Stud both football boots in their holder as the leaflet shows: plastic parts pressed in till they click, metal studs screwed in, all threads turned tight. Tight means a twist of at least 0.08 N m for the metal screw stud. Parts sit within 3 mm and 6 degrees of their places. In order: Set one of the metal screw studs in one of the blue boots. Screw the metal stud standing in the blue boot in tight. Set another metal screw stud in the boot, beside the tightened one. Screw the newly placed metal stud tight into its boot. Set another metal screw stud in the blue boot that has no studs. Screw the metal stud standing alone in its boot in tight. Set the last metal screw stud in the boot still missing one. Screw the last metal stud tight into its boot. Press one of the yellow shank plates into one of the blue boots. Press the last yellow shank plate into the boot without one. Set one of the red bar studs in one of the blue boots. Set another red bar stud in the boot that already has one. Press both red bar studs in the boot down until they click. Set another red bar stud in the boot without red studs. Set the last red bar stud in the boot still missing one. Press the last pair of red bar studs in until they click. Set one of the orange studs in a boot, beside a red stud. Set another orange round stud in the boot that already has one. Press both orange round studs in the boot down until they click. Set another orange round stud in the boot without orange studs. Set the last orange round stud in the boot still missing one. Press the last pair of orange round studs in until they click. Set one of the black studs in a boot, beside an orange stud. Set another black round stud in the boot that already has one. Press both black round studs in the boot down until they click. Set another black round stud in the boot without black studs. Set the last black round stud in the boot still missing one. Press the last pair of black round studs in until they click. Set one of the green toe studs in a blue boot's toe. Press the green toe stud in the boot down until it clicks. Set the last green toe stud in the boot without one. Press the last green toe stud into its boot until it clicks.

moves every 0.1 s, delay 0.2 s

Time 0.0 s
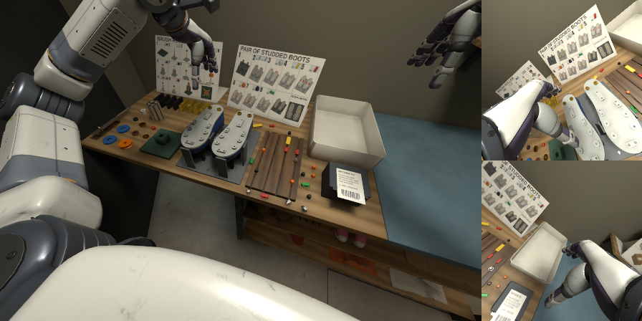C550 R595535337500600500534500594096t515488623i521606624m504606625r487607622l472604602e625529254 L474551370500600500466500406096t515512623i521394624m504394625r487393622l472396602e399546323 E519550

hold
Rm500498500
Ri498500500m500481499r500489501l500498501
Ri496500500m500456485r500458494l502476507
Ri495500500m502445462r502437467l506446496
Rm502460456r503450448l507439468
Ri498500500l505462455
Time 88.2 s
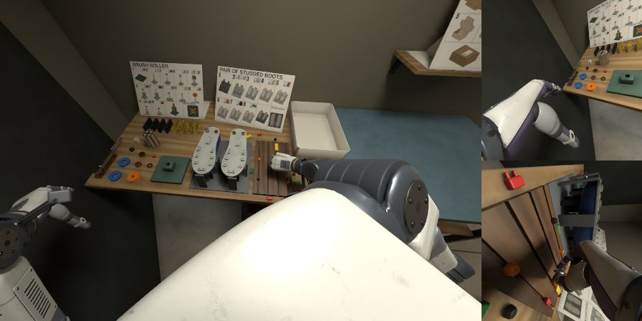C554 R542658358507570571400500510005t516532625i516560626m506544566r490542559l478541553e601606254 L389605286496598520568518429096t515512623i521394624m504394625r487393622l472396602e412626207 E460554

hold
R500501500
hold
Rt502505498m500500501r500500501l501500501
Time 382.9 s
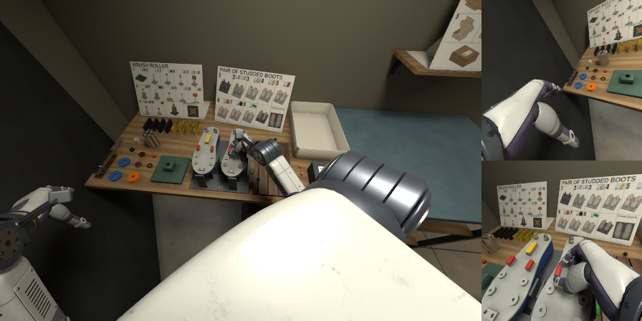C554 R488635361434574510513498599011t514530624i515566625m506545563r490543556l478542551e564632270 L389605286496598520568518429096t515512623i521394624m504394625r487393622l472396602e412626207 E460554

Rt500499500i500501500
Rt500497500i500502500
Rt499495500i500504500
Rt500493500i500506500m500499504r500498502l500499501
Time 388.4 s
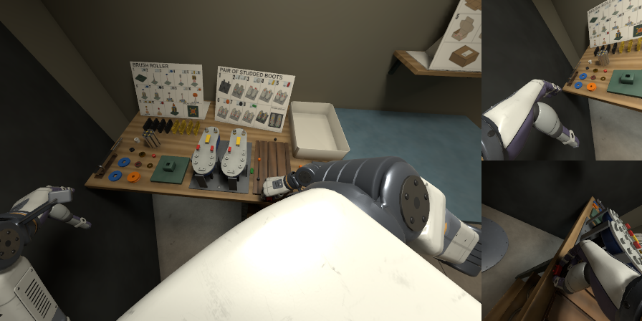C554 R530667318500600508400500499011t515529625i515567626m507543574r490540566l479539560e610596263 L389605286496598520568518429096t515512623i521394624m504394625r487393622l472396602e412626207 E460554

R501501500t501514496i502485496l501500497
Rm500500497r500500497
Rt501514496i502485496m500500497r500500497l501501498
Rm500500497l500500498
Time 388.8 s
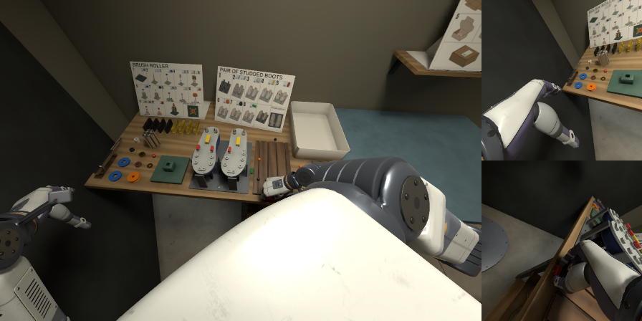C554 R530667318500600508400500499010t515530624i515566625m507543572r490540563l479539557e610596262 L389605286496598520568518429096t515512623i521394624m504394625r487393622l472396602e412626207 E460554

Rm500500497r500500497l500500498
Rt502514496m500500497r500500497l500500498
hold
R500500500m500500497r500501497l500501498
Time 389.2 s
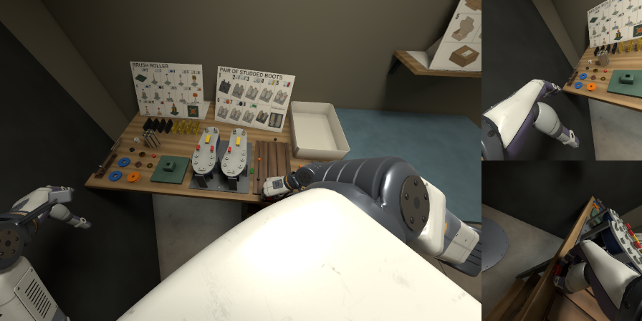C554 R530667317500600508400500499010t515530624i515566625m507543568r490540561l479540555e610596262 L389605286496598520568518429096t515512623i521394624m504394625r487393622l472396602e412626207 E460554

R500494500
R501487502
R502482510t501514496m500501498r499501499l500501499
R504481521500502500500
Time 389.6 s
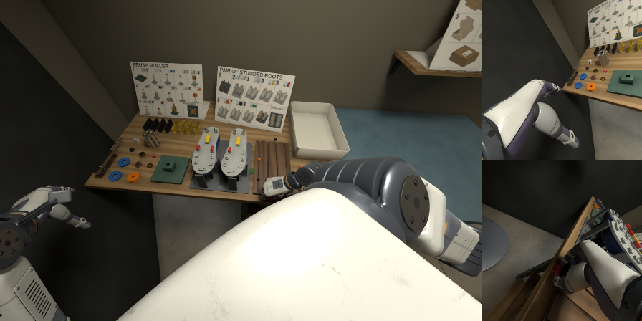C554 R531666317500600508400500499010t515530624i515566625m507544565r490541557l479541552e611595262 L389605286496598520568518429096t515512623i521394624m504394625r487393622l472396602e412626207 E460554

R506483538500503500500
R509487553500504500500r500502499e498504532
R511492564500505500500
R513495568500505500500
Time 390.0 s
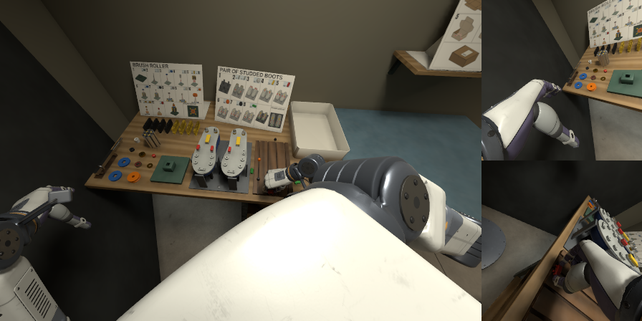C554 R532659325501600508400500501010t515530624i515566625m507544563r490542556l478542551e612594268 L389605286496598520568518429096t515512623i521394624m504394625r487393622l472396602e412626207 E460554

R512499561500504500500
R510502551501504500500
R507507536500503500500
R504510524500502500500
